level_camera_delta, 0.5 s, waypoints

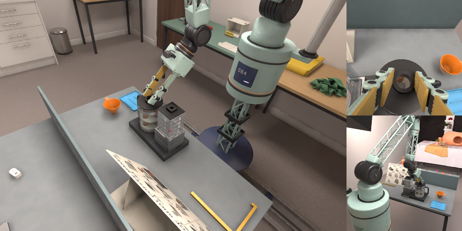R -65 546 721, -55 80 -26, -47 -4 88, 46. Camera 767, 5 68 74, 100 -7 0

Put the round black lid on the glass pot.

R500505501500500500497
